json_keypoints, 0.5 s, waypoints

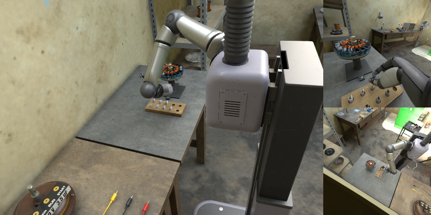R 388 -318 907, 39 -58 -72, -82 -57 0, 1, tips 13 30 104, 13 48 105, 6 38 53, -9 36 47. Base. Camera 27 624 1586, 30 -73 -61, -95 -30 -11
{"arm": {"points": [341.1, -248.6, 993.3, 396.7, -312.0, 907.4, 379.7, -323.7, 907.5], "thumb": [12.9, 29.9, 104.4], "index": [13.4, 48.0, 105.1], "middle": [5.5, 38.3, 52.8], "ring": [-8.5, 35.8, 46.7]}, "base": [0.0, 0.0, 0.000]}

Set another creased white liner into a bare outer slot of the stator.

{"arm": {"points": [333.6, -305.6, 1010.5, 435.3, -309.3, 946.2, 432.8, -329.1, 946.5], "thumb": [13.0, 37.2, 101.8], "index": [14.4, 40.2, 103.1], "middle": [5.5, 38.3, 52.6], "ring": [-8.5, 34.9, 47.4]}, "base": [0.1, 0.0, 0.000]}
